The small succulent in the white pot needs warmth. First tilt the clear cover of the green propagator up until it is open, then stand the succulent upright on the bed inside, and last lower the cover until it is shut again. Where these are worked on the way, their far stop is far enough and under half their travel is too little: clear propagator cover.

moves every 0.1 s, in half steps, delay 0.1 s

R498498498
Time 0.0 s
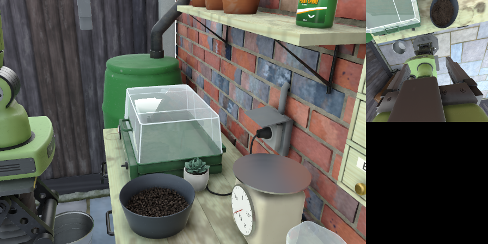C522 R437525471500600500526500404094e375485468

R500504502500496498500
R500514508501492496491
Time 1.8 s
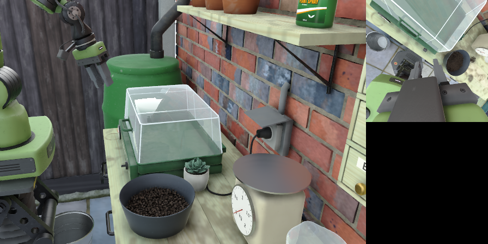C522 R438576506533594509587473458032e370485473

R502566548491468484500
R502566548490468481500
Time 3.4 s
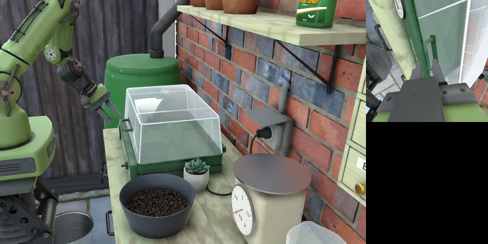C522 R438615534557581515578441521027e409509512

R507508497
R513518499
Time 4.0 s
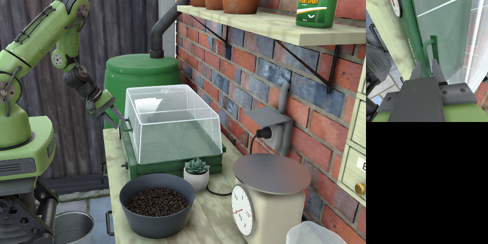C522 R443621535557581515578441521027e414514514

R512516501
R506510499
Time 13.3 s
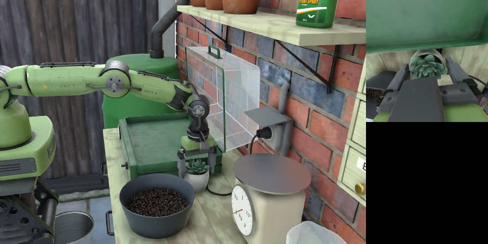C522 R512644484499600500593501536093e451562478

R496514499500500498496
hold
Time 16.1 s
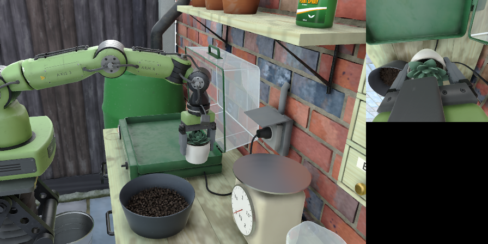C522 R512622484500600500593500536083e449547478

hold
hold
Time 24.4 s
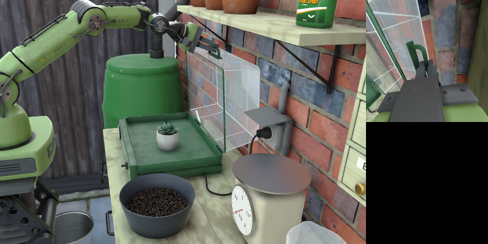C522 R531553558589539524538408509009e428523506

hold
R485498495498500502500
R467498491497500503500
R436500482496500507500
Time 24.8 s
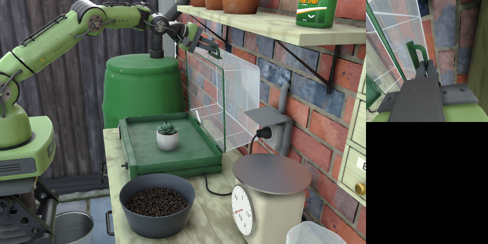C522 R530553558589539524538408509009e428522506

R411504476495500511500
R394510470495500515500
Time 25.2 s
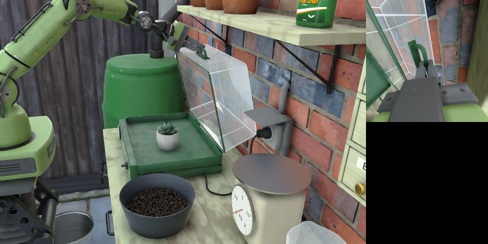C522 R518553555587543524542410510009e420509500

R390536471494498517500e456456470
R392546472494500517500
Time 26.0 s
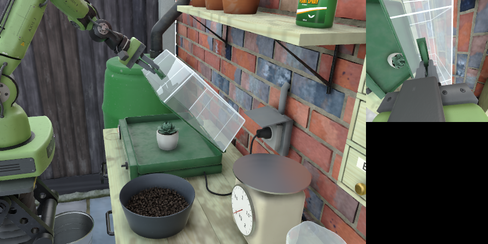C522 R474573543576561521559421516009e403496493

R424588481496500518500
R430592482497500516500
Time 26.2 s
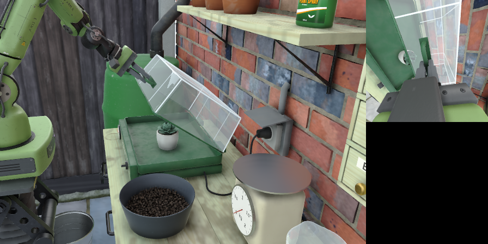C522 R468579541574565520562424517009e403496494

R436596484497500516500
R442602485498500516500
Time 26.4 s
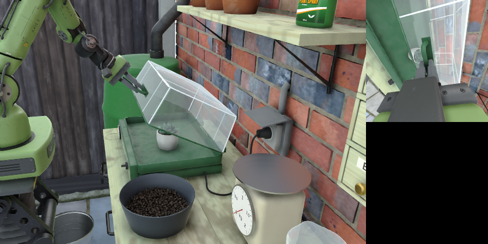C522 R459590539569570519567428519009e404498498

R447602488498500516500
R457600490498500516500e544560553
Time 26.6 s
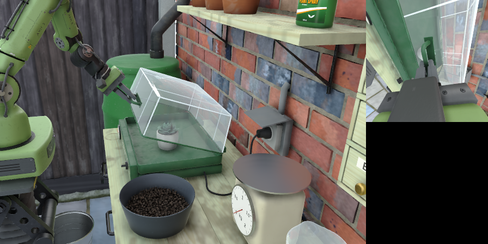C522 R455598538567572518570431520009e407502503

R465592492499500514500e543564548
R475572494499502512500
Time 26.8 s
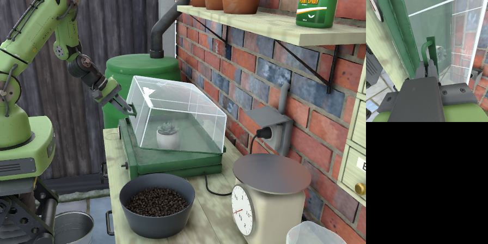C522 R450608536563576517573434521010e411508509

R482550496500502508500
R488532499501500506500
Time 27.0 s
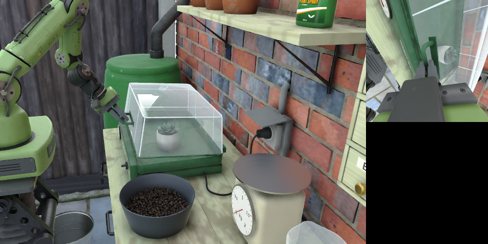C522 R447619535559579516576439522010e414514514

R490522500503500505517
R492512500
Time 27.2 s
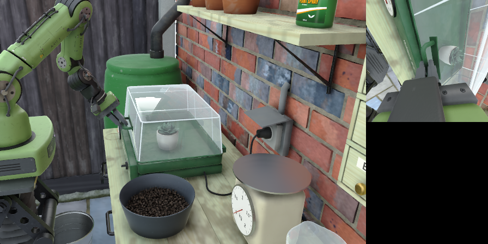C522 R446623535558580515577440522009e416517516

hold
hold
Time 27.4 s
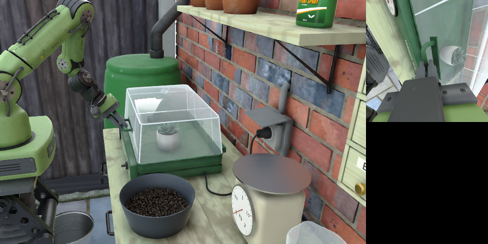C522 R445625535558580515577440522013e416519517

hold
hold
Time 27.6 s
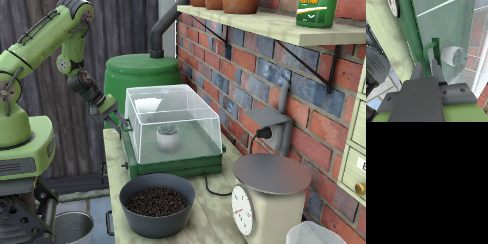C522 R445625536557581516578441521026e416519517

hold
hold
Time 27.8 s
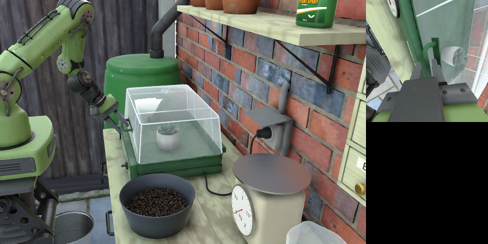C522 R445625536557581516578441521026e417519516

R493490496
R485478493
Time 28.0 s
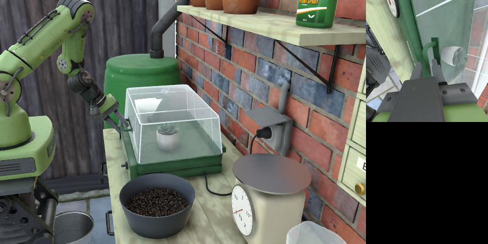C522 R445625536557581516578441521026e417519516

R474456490
R466438488500500500531
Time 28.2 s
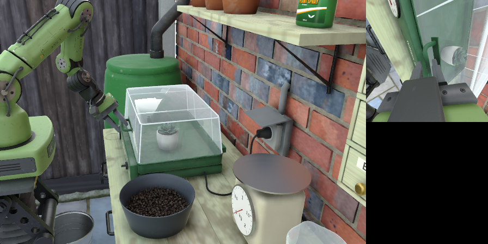C522 R444624535557581516578441521026e415517516

R469418491
R479406493500500500540
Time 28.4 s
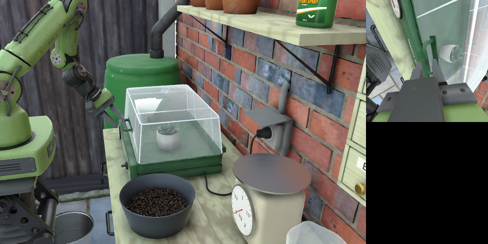C522 R442619534557581516578441521026e411511513

R489406493500500500540
R495418495498500502540
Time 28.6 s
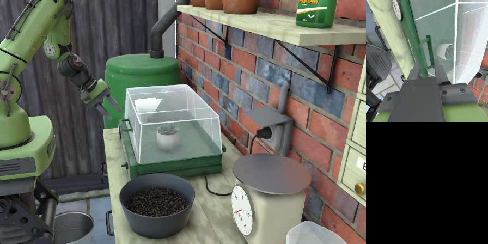C522 R439611534557581516578441521036e405503507

R498438498498500502536
R500460500500500500500
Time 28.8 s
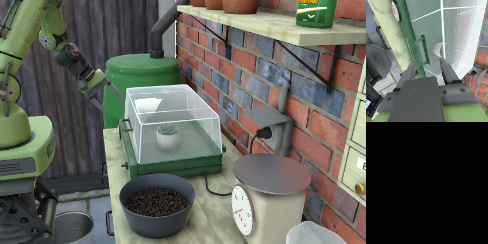C522 R438602533557580516578441521065e399496499

R500480498
hold
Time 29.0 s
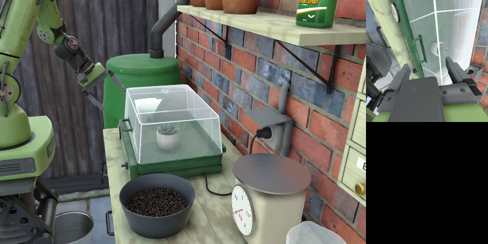C522 R438595533557581515578441521094e396494495

hold
hold
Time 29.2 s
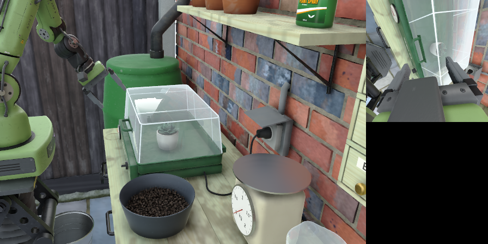C522 R438595533557581516578441521094e396493495

hold
hold
R500498498
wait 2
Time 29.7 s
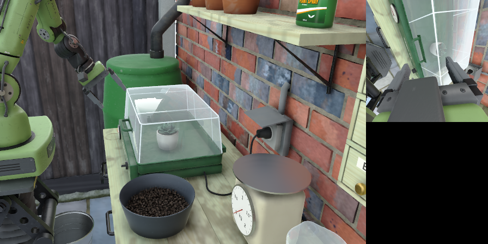C522 R438595533557581516578441521094e396493495

hold
R498498498
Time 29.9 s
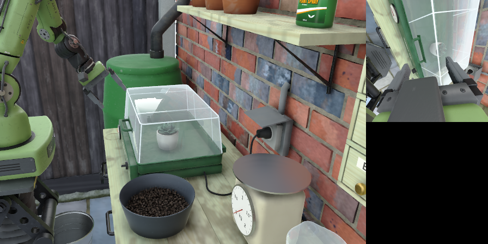C522 R438595534557581516578441521094e396494495

hold
hold
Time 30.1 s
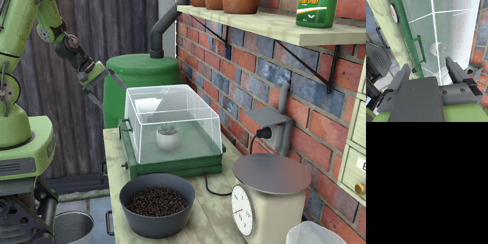C522 R438595534557581516578441521094e396494495

hold
hold
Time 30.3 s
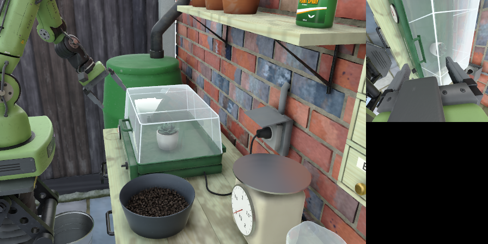C522 R438595534557581516578441521094e396494495

hold
hold
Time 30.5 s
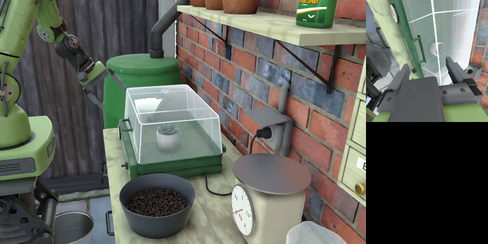C522 R438595534557581516578441521094e396494495

done
